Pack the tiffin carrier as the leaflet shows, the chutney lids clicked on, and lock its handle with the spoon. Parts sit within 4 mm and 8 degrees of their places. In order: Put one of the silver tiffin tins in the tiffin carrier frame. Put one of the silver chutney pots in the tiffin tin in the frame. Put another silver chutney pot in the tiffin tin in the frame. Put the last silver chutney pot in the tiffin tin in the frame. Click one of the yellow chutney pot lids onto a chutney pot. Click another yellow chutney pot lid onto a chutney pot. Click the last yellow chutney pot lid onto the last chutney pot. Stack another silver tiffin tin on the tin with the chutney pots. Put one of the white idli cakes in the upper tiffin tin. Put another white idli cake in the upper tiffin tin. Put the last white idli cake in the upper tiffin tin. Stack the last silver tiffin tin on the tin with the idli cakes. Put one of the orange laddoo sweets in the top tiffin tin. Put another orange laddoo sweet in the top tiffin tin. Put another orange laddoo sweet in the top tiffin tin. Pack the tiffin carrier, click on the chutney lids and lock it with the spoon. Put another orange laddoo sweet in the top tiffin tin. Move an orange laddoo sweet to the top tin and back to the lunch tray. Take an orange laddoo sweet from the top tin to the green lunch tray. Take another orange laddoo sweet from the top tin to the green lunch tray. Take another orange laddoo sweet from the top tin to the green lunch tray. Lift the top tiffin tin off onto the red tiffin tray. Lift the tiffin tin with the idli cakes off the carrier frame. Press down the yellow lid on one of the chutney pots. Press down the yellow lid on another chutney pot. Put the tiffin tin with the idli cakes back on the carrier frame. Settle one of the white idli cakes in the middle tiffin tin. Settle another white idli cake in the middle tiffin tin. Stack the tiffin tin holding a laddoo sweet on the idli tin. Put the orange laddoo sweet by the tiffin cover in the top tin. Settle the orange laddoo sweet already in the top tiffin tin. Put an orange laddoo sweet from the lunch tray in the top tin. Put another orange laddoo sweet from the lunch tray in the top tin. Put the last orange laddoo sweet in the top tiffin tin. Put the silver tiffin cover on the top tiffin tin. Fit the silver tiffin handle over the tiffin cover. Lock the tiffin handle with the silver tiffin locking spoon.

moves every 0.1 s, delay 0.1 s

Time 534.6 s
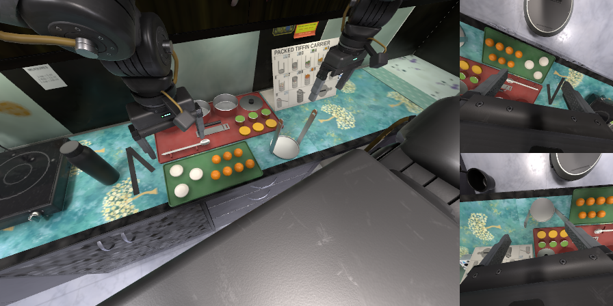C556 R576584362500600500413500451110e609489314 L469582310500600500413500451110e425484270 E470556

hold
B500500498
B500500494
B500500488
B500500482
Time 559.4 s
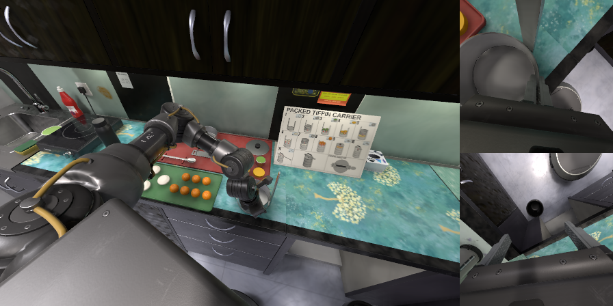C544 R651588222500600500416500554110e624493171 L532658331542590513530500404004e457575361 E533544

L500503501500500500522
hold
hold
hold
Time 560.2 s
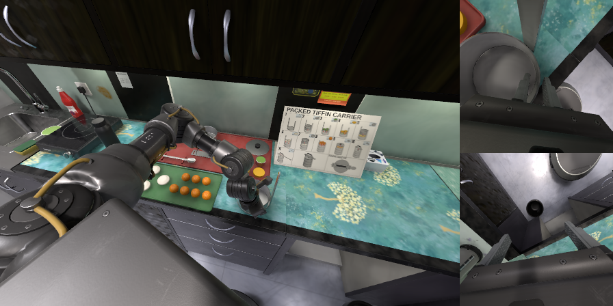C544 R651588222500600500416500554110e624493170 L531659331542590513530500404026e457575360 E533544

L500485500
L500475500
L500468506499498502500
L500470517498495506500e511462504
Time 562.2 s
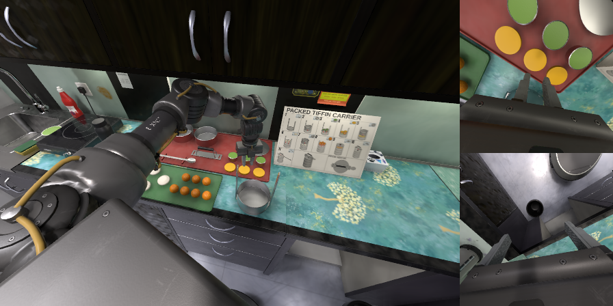C544 R651589222500600500416500554110e624493170 L521650385501600496597500523026e470558360 E533544

L497504533492466495500
L498503532492467494500e528517489
L499501531493470493500e531517488
L501498528494474493500e525516489
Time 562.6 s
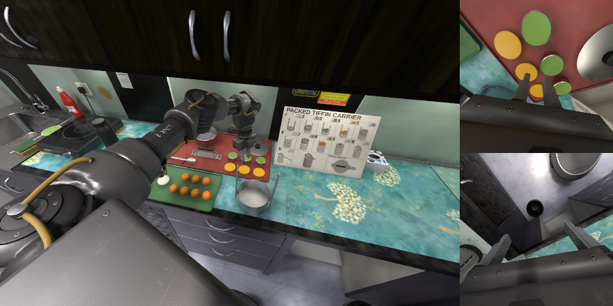C544 R651588222500600500416500554110e624493170 L519652397511599487577500564026e479564357 E533544

L501496521496481494500e512512493
L500497512497489496500
L500499506499494498500
hold
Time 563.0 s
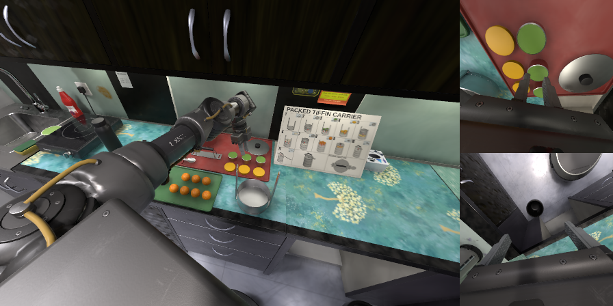C544 R651588222500600500416500554110e624493170 L519651405522596485557500582026e485569354 E533544

hold
hold
L500500500500500500538
hold
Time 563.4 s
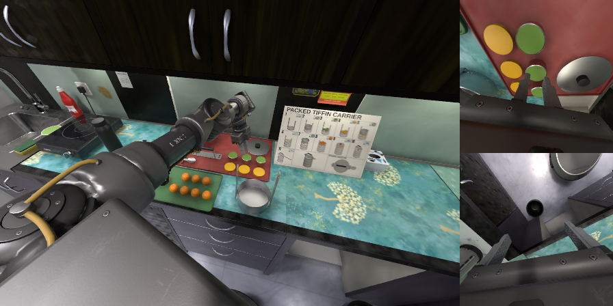C544 R651588222500600500416500554110e624493170 L520651406523596485555500584026e485569354 E533544

hold
hold
hold
L500499500
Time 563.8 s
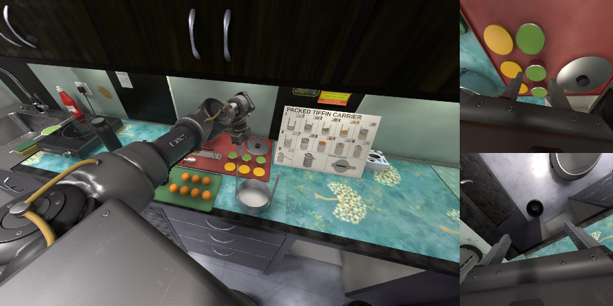C544 R651588222500600500416500554110e624493170 L520651406523596485555500584059e485569354 E533544

L500500500
L501503500
L502509499
L504516498
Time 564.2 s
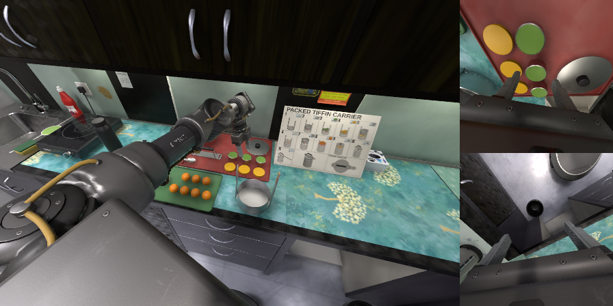C544 R651588222500600500416500554110e624493170 L520651406523596485555500584064e485569354 E533544

L505521497
L505523496
L504518497
L503512498
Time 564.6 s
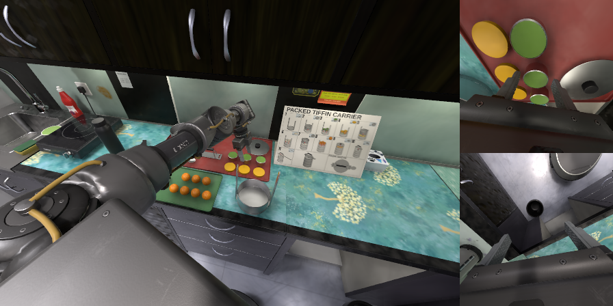C544 R651588222500600500416500554110e624493170 L521659405523596485555500584064e486574352 E533544

L502506500
hold
hold
hold
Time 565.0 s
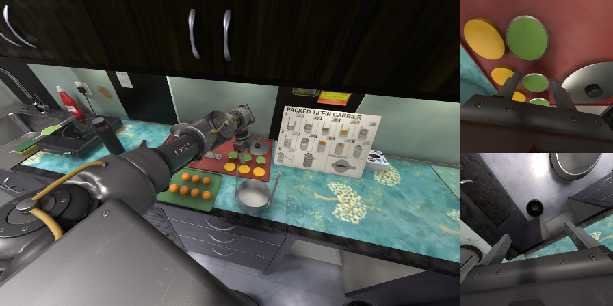C544 R651588222500600500416500554110e624493170 L522661404523596485555500584064e487577352 E533544

L500500500500500500480
hold
hold
hold
hold
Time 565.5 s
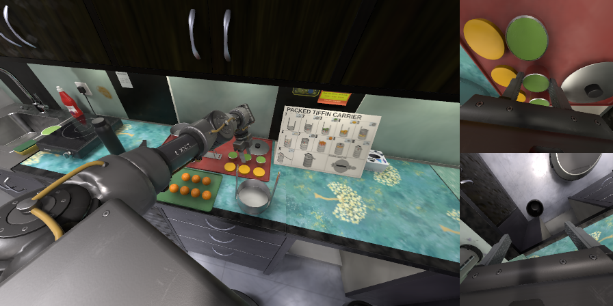C544 R651588222500600500416500554110e624493170 L522661404523596485555500584051e487577352 E533544

L500497500500500500492
L500492499
L502484496e495483506
L505479489500499500500e484472513
L512477476e468469519
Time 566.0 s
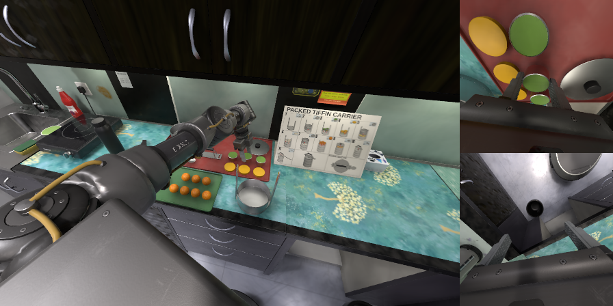C544 R651588222500600500416500554110e624493170 L523658403523596485555500584051e486574352 E533544

L518478465500498500500e457473520
L525480457500497500500e461482516
L531482454500495500500e476490508
L531483448499494500500e484495505
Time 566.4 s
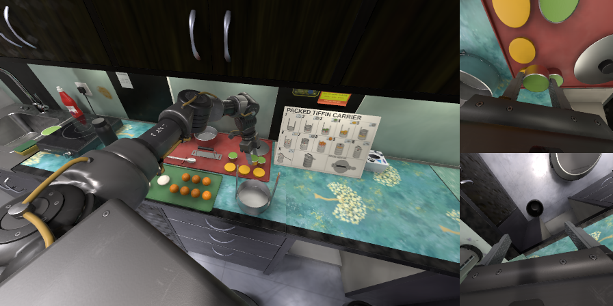C544 R651588222500600500416500554110e624493170 L531650390523596487552499586051e473564359 E533544

L527481446499494500500e487496503
L515483442499500499500e484498504
L502486440499508499500e484498504
L490493437499516500500
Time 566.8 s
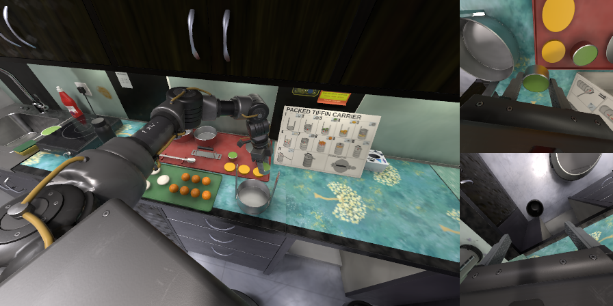C544 R651588222500600500416500554110e623493171 L539644370524596488548499588051e466562361 E533544

L484500438499523500500
L482505444499525501500
L483507455499523501500
L487507468499517501500
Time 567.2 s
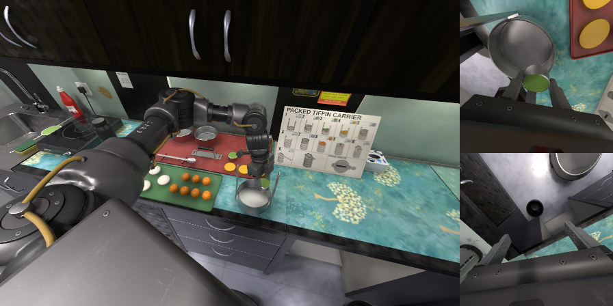C544 R651588222500600500416500554110e624493170 L534643348520596482571499571051e461563362 E533544

L492505480499511500500
L496502490499506500500
hold
hold
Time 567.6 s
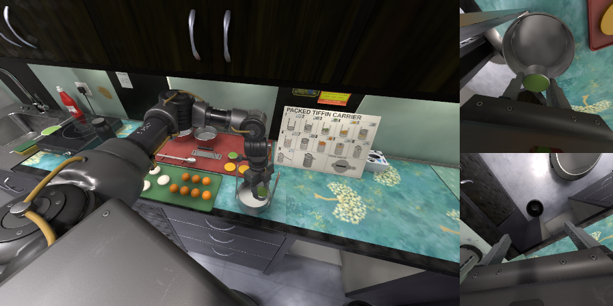C544 R651588222500600500416500554110e624493170 L531645340517596478580500560051e461564362 E533544

hold
L500503500
L500507501
L500515501
L500520500
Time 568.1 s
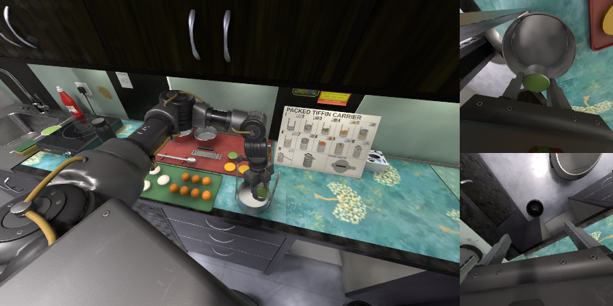C544 R651588222500600500416500554110e624493171 L531646340516596478580500560051e461565361 E533544

L501524499
L502524499e504511498
L501521499
L500515499
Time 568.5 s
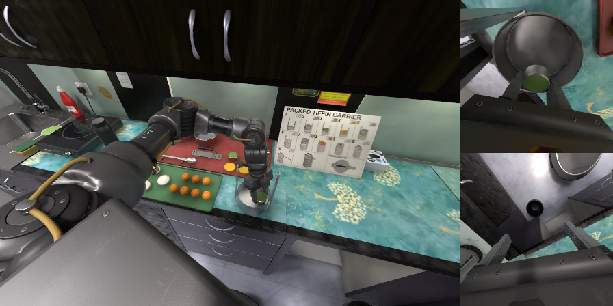C544 R651588222500600500416500554110e624493170 L531655340516596478580500560051e462570360 E533544

L500509500
L500506500
hold
hold
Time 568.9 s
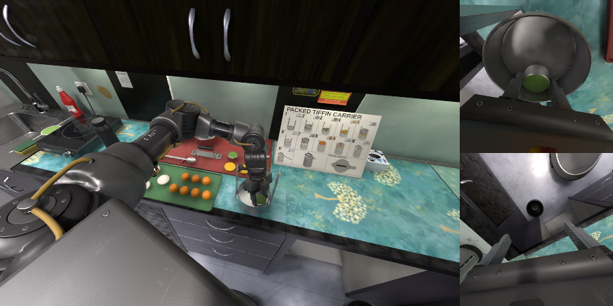C544 R651587222500600500416500554110e624493170 L531659340516596478580500560051e463572360 E533544

L500501500500500500510
L500501500500500500507
hold
hold
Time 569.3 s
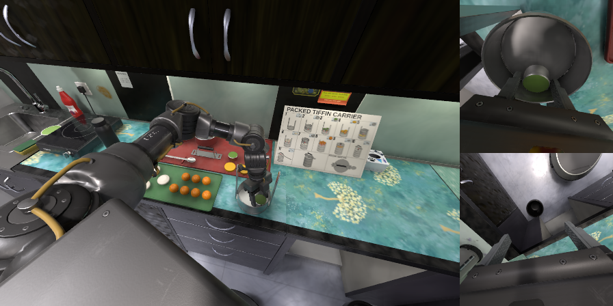C544 R651588222500600500416500554110e624493170 L531659340517596478580500560061e463572360 E533544

L500499500
L500496500
L500492500
L500481500
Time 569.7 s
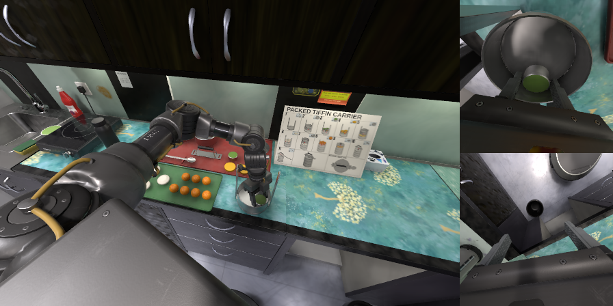C544 R651588222500600500416500554110e624493170 L532659340517596478580500560058e463572360 E533544

L499472501
L499469506501501501500
L500474514503504502500
L501483530506508505500
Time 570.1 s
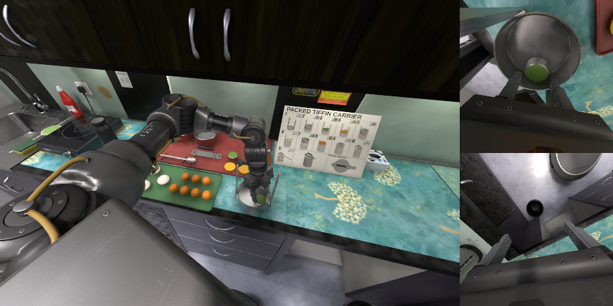C544 R651588222500600500416500554110e624493170 L531650341517596479580500560058e462567361 E533544

L503492544509512507500e528469496
L505499555512514507500e534469494
L506501561513515507500
L507503563514516506500
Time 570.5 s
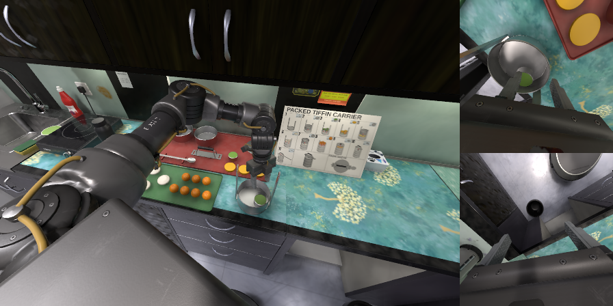C544 R651588222500600500416500554110e624493170 L532646355507599487587500548058e470557360 E533544

L508504563514517505500
L511506563515517505500
L513508559515516504500
L514508550514514503500
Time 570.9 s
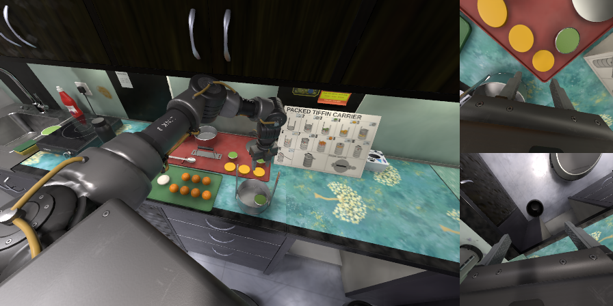C544 R651588222500600500416500554110e624493170 L535647380499600504596500528058e485554355 E533544

L512507541511512502500
L509505527508508501500
L505503516505504500500
L501503506
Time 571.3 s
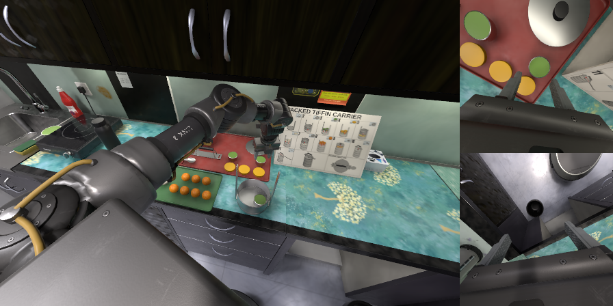C544 R651588222500600500416500554110e623493170 L540650396497598518599500513058e496558350 E533544

hold
L501501500
hold
hold
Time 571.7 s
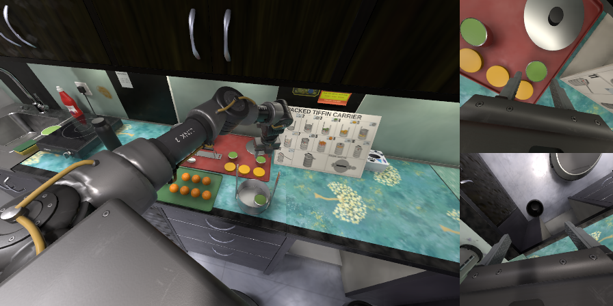C544 R651588222500600500416500554110e624493170 L541650398498598521599500512058e497559349 E533544

hold
L499503501500501500506
L499506501
L499513502
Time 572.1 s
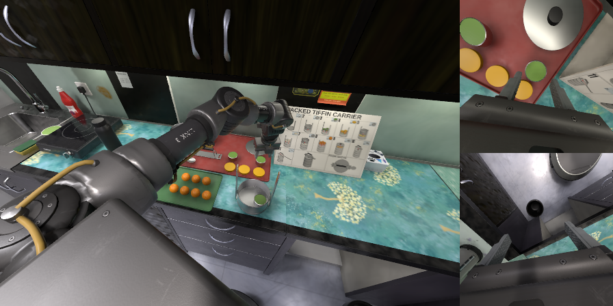C544 R651588222500600500416500554110e624493170 L541650398498598521599500511060e497559349 E533544

L499518504
L499523505
L500522505
L500516503
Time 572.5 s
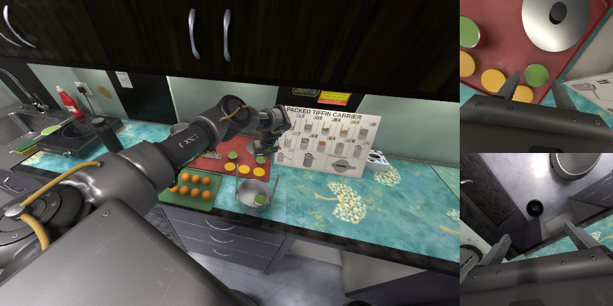C544 R651588222500600500416500554110e624493170 L540657399498598520599500511064e499565347 E533544

L499509502
hold
L500501501
hold
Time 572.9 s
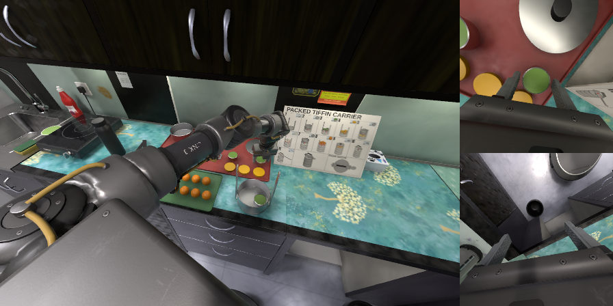C544 R651588222500600500416500554110e624493170 L540661400498598520599500511064e501570345 E533544

L500500500
hold
hold
hold
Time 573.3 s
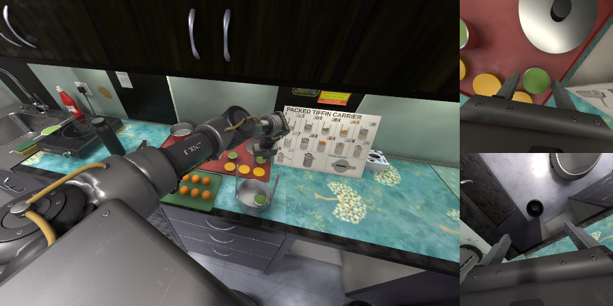C544 R651588222500600500416500554110e624493170 L540661400498598521599500511064e501570345 E533544

hold
hold
L499500500
hold
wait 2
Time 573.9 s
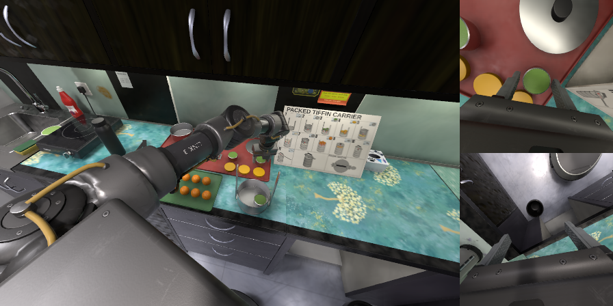C544 R651588222500600500416500554110e624493170 L540661400498598521599500511064e501570345 E533544

L500500500500500500480
hold
L500500500
hold
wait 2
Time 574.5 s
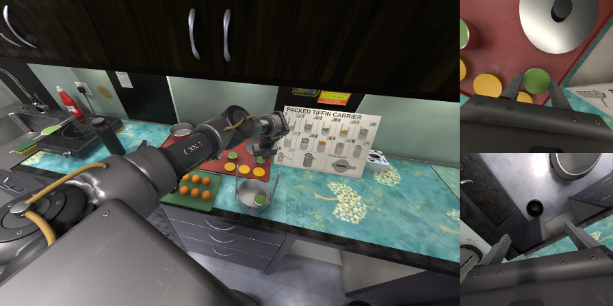C544 R651588222500600500416500554110e624493170 L540661400498598521599500511051e501570345 E533544

L500499500500500500492
L500497500
L500493500
L499486498
L497481493500501500500
L493479480500503500500
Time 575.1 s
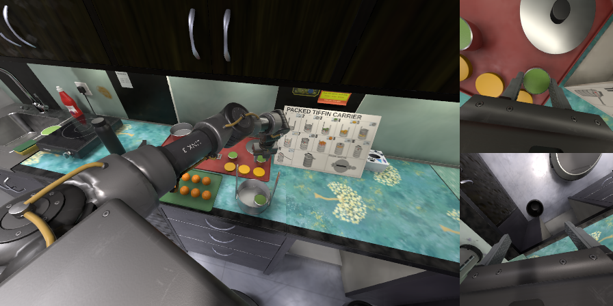C544 R651588222500600500416500554110e624493170 L540659400498598521599500511051e500567346 E533544

L489480467500506500500
L486478457500508500500
L484477452499509500500
L483477450499510500500
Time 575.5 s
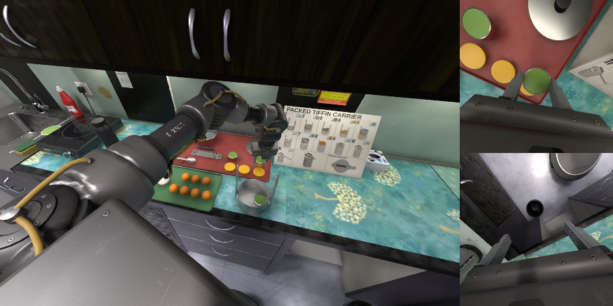C544 R651588222500600500416500554110e624493170 L537651389499598522600500504051e487556354 E533544

L482480448499511500500
L483487448499512501500e482483505
L485495449499511501500
L488502454499510501500
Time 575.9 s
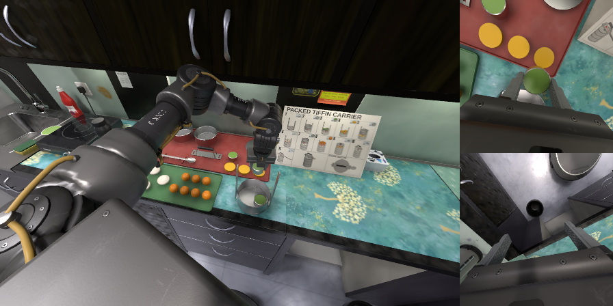C544 R651588222500600500416500554110e624493171 L531644370503598522600499490051e475548359 E533544

L492505463499508500500
L495505475499506500500
L497503486
hold
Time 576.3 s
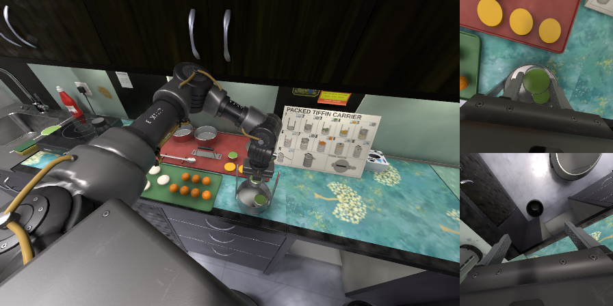C544 R651588222500600500416500554110e624493171 L527645355505598521598500479051e474547359 E533544

hold
hold
L500503500
L500507500
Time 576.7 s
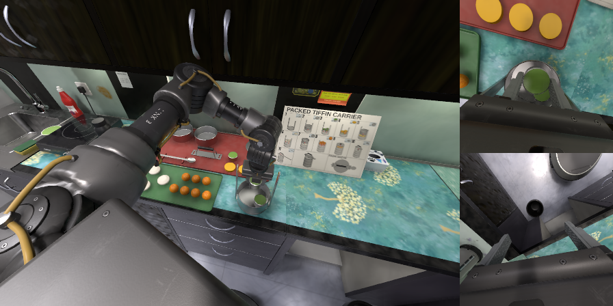C544 R651588222500600500416500554110e624493170 L527645354505598520598500478051e474548359 E533544

L500514500
L500520500
L500525501
L500524502
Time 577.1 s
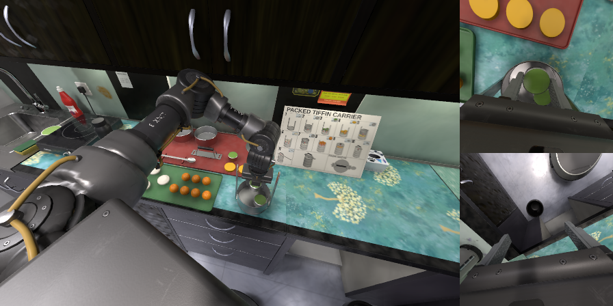C544 R651588222500600500416500554110e624493170 L527651354505598520598500478051e475551359 E533544

L500520501
L500515501
L500510500
L500506500
